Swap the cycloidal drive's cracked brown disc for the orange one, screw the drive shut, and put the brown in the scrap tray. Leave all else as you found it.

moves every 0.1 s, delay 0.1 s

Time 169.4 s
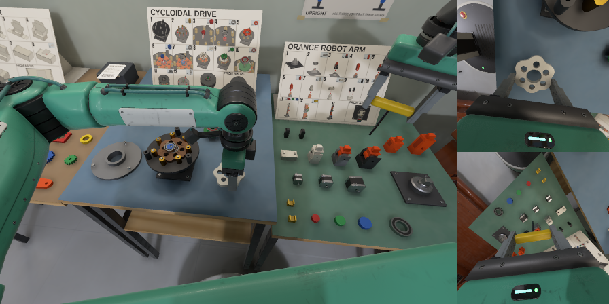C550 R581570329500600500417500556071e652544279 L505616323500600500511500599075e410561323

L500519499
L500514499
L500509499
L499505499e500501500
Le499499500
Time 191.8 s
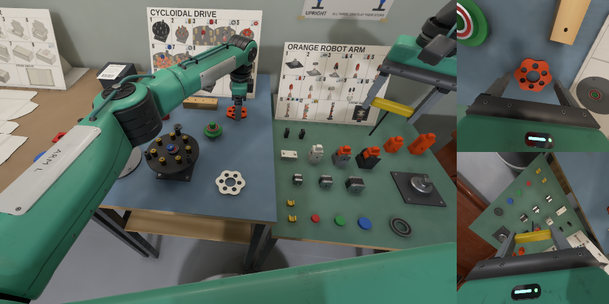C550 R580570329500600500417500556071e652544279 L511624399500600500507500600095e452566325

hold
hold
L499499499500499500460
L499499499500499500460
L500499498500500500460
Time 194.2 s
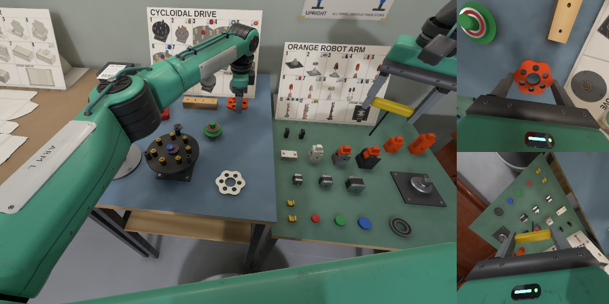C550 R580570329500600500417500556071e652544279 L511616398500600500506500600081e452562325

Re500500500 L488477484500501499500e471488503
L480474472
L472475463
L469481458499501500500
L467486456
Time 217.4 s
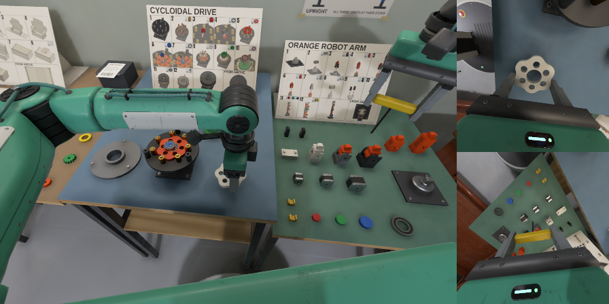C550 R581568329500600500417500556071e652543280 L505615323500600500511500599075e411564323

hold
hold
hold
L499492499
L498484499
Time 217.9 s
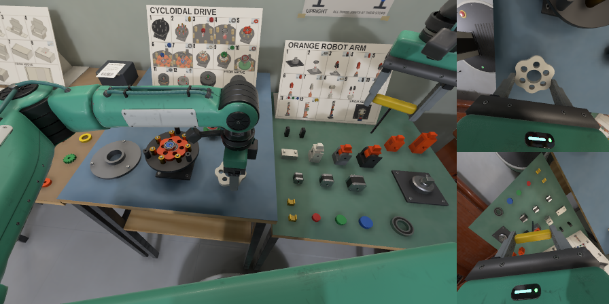C550 R581568329500600500417500556071e652543279 L505613323500600500511500599075e411563323

L491473502
L483466505
L471469510
L460477513e463488487
L456487515e460492484
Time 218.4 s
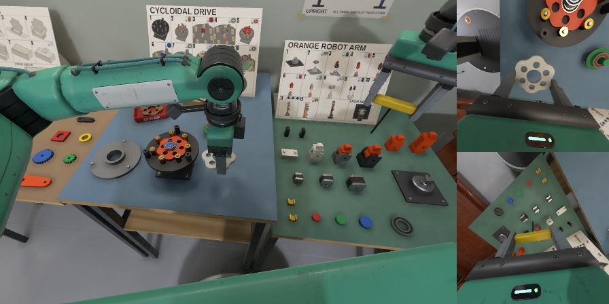C550 R581568329500600500417500556071e652543280 L495599327500600500511500599075e404556321

L457494515
L461498513500500500500
L465499512
L470500510
L475500508
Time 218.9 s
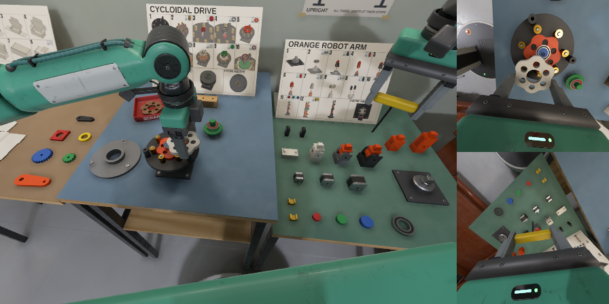C550 R581567330500600500417500556071e652543280 L473596335500600500511500599075e383555311

L480499506
L484499505
L489499503
L493499501
L497499500
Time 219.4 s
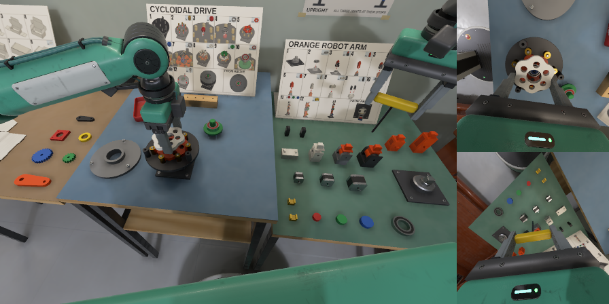C550 R581567330500600500417500556071e652543280 L466596338500600500511500599075e378555307

hold
hold
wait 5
L499503499
L500506499
L500505499500500496500
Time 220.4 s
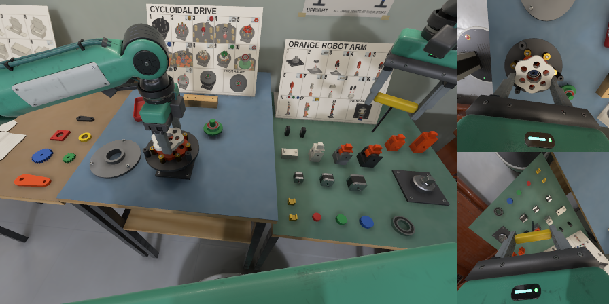C550 R581567330500600500417500556071e652543280 L465597338500600500511500599075e378556307

L499502499500500492500
L498501499500500491500
L499501499499500493500
L500501499499500496500
L500501499500500498500
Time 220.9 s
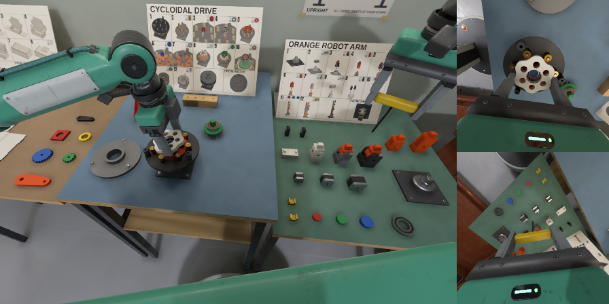C550 R581567330500600500417500556071e652543280 L465599338512599499511500599075e373561304

L499501499
L497501499
hold
L499501499
L500501499
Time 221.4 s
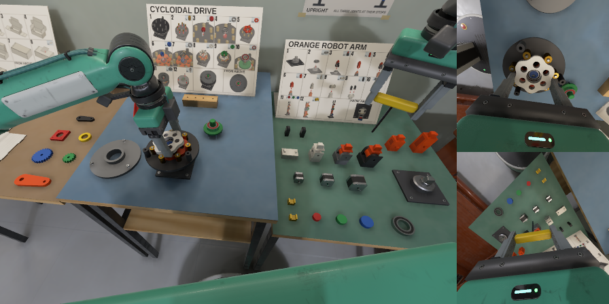C550 R581567330500600500417500556071e652543280 L465600338513599499511500599075e372561303

hold
L501499499
L501499498
hold
L500500499500500501500
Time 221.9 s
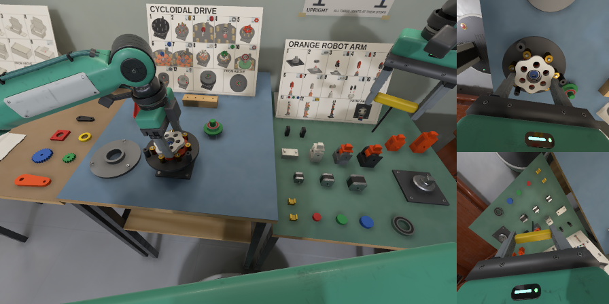C550 R581567330500600500417500556071e652543280 L465600338513599499511500599075e373561303

L499501499500500502500
L499501499500500503500
L499501499501500505500
L499501499501500506500
L499501499501500506500
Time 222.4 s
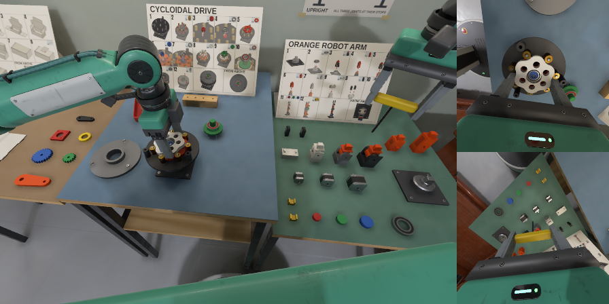C550 R581567330500600500417500556071e652543280 L465601338506600500511500599075e375560305

L499501499501500506500e507493506
hold
hold
hold
hold
hold
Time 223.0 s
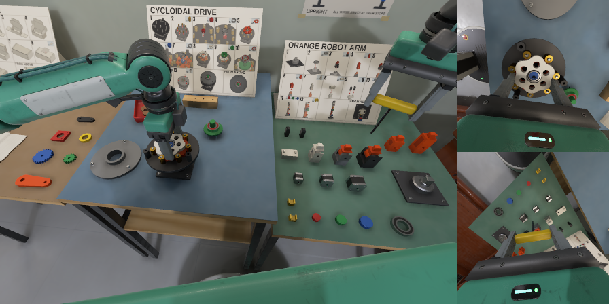C550 R581568330500600500417500556071e652544279 L465603338500600500511500599075e377559307

L499500499
L499501499
L499501499
L499501499
L499502499
L499502499
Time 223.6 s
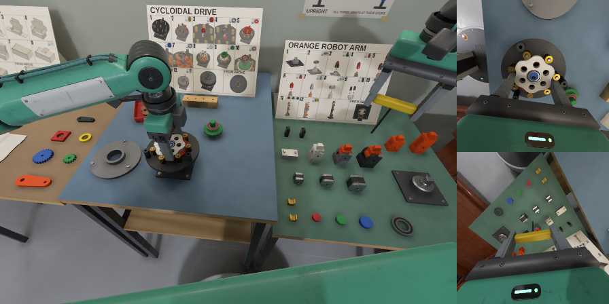C550 R581568330500600500417500556071e652544279 L465604338500600500511500599075e377559307

hold
L500501499500500500514
L500501499500500500511
L499500499
hold
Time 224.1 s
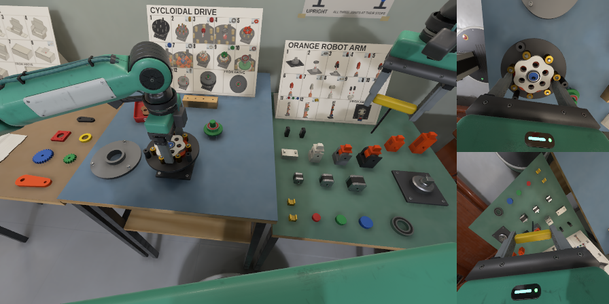C550 R581568330500600500417500556071e652544279 L465604338500600500511500599086e377560307

hold
hold
L500493499
L500486499
L502480502
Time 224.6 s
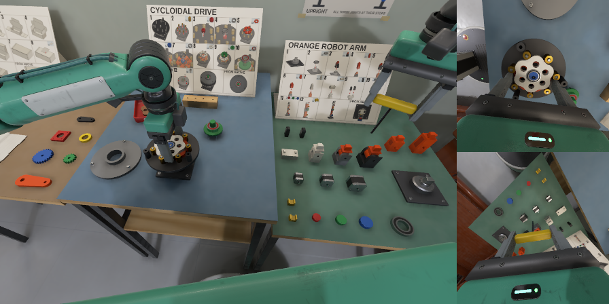C550 R581568330500600500417500556071e652544279 L465602338500600500511500599086e377559307

L505477507
L512481518
L520488530500500500460
L525495537500500500460e532495519
L526500539501500500471e536494519
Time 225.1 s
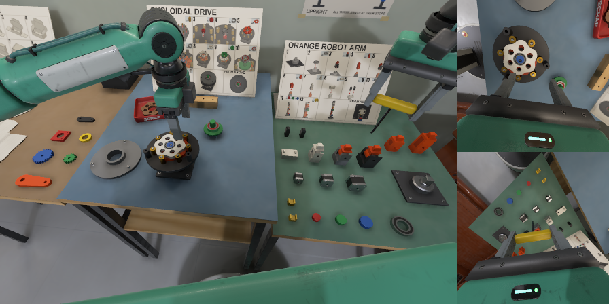C550 R581568330500600500417500556071e652544279 L474594351500600499511501599051e389554314

L525504537
L522507533
L519511529
L515516524
L510519516
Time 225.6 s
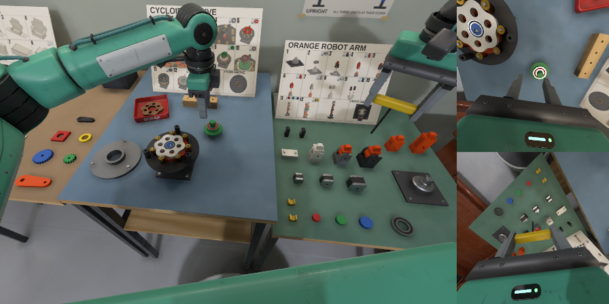C550 R581568329500600500417500556071e652543279 L485598367500600500511500599044e403554320

L506519510
L504517505
L501514501
L499510500
L499505499
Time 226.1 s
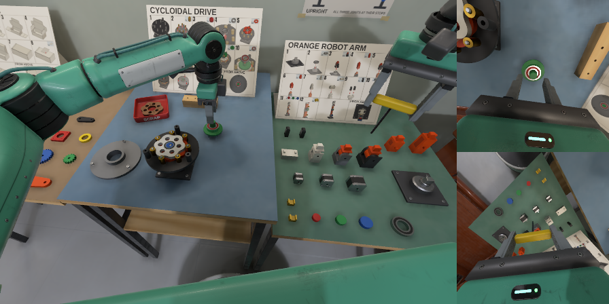C550 R581568329500600500417500556071e652543279 L488607371500600500511500599044e408559322

hold
L499500499
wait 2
L499503499
L499508499
L499512499
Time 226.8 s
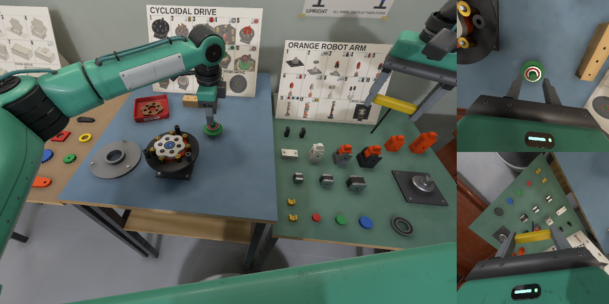C550 R581568329500600500417500556071e652543279 L488609372500600500511500599044e408560322

L499514499
L500510499
L500505499
hold
hold
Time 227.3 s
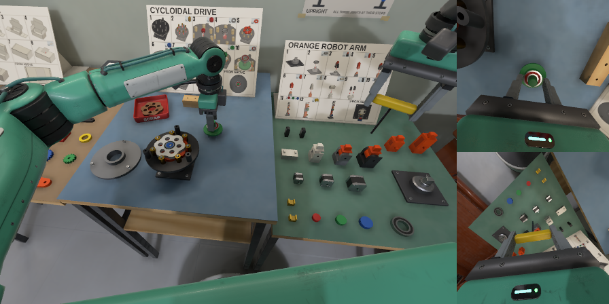C550 R581568329500600500417500556071e652543279 L488615372500600500511500599044e408564322

L499499499500500500460
L499500499500500500460
L499499499500500500460e502497501
hold
L499499499
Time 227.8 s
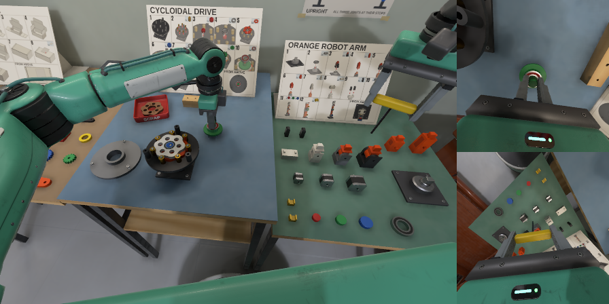C550 R581568329500600500417500556071e652543279 L488615372500600500511500599019e408563322

hold
hold
L499493498
L500487498
L500480499
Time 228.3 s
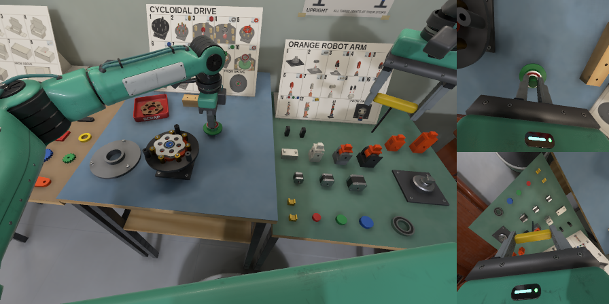C550 R581568329500600500417500556071e652543279 L488612371500600500511500599019e408561322

L499477499
L499481499
L499488499
hold
hold
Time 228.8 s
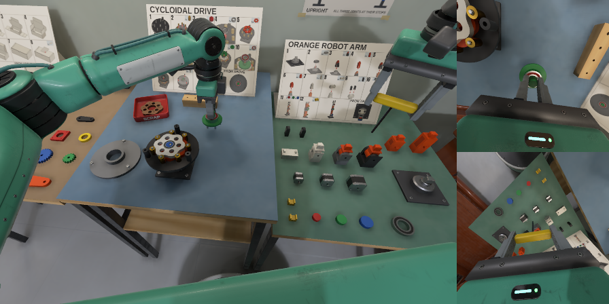C550 R581568329500600500417500556071e652543279 L488605371500600500511500599019e408558322

hold
L499492498
L498484497
L494474491
L488468484e487483495
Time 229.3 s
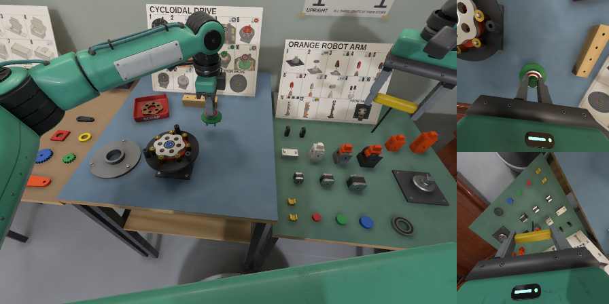C550 R581568329500600500417500556071e652543279 L487600371500600500511500599019e408556322

L480470474
L475477466
L473486463
L473493464
L475497467
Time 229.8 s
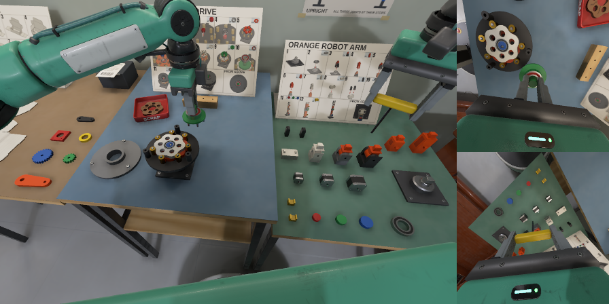C550 R581568329500600500417500556071e652543279 L476589355500600501510499599019e394551316

L478498471
L482499474
L484500478e481500488
L487500483
L490499486
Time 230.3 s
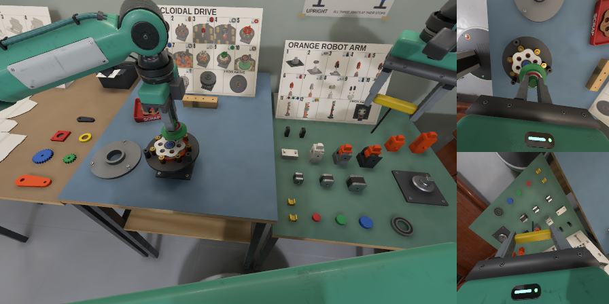C550 R581568330500600500417500556071e652544279 L465588342500600501511499599019e380552309

L493500490
L496499494
hold
hold
L499499499
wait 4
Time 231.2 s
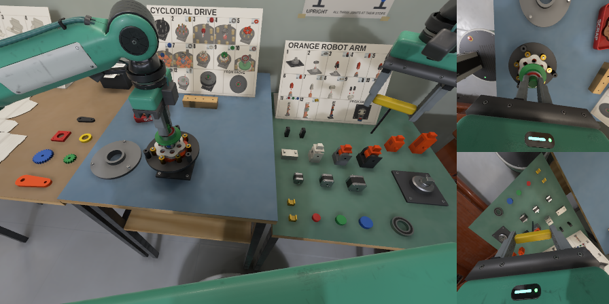C550 R581568329500600500417500556071e652544279 L463589339500600500511500599019e377552306

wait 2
L499503499
L499507498
L499508498
L499506499
L499505499
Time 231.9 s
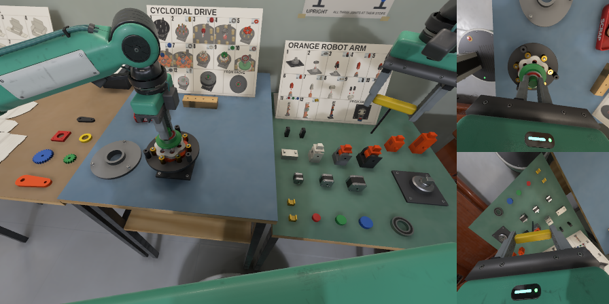C550 R581568329500600500417500556071e652544279 L463592338500600500511500599019e376554306

L500504499
L500504499
L499504499
L499504498
L499503498
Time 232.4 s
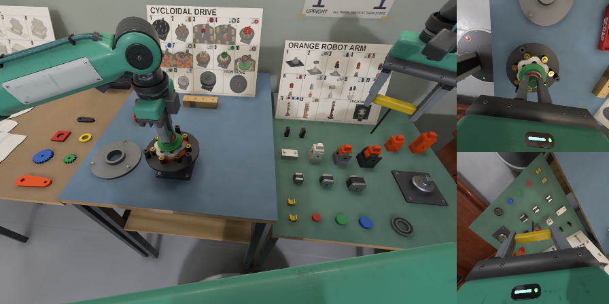C550 R581568329500600500417500556071e652544279 L463595338500600500511500599019e376556306

L499502499
L499501499
hold
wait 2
L499500499
L499501499
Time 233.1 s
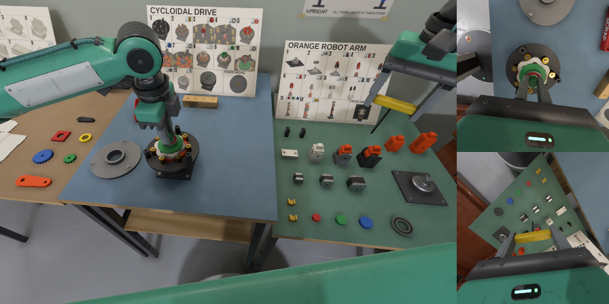C550 R581568330500600500417500556071e652544279 L463596338500600500511500599019e376556306

L499502499
hold
L500501499
L500501499500500499517
hold
hold
